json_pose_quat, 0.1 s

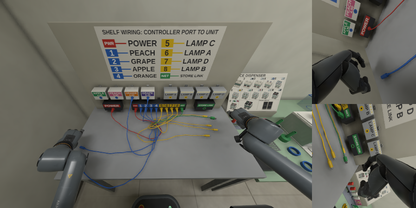R 476 -470 140, 26 -53 -81, 96 21 17, 16, tips 17 24 108, 26 69 109, 6 43 74, -13 40 66. L 405 428 84, 19 53 -83, -98 5 -19, 16, tips 17 -24 108, 26 -69 109, 6 -44 74, -13 -40 67. Base. Camera 132 -3 622, 71 -2 -70, -3 -100 0
{"right": {"position": [0.476, -0.470, 0.140], "rotation": [0.283, 0.616, 0.725, -0.122], "gripper": 0.016, "thumb": [0.017, 0.024, 0.108], "index": [0.026, 0.069, 0.109], "middle": [0.006, 0.043, 0.074], "ring": [-0.013, 0.040, 0.066]}, "left": {"position": [0.405, 0.428, 0.084], "rotation": [0.267, -0.677, 0.674, 0.126], "gripper": 0.016, "thumb": [0.017, -0.024, 0.108], "index": [0.026, -0.069, 0.109], "middle": [0.006, -0.044, 0.074], "ring": [-0.013, -0.040, 0.067]}, "base": [0.000, 0.000, 0.000]}

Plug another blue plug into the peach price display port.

{"right": {"middle": [0.006, 0.044, 0.074]}, "left": {"position": [0.403, 0.430, 0.049], "rotation": [0.337, -0.659, 0.652, 0.165], "thumb": [0.018, -0.024, 0.108]}}
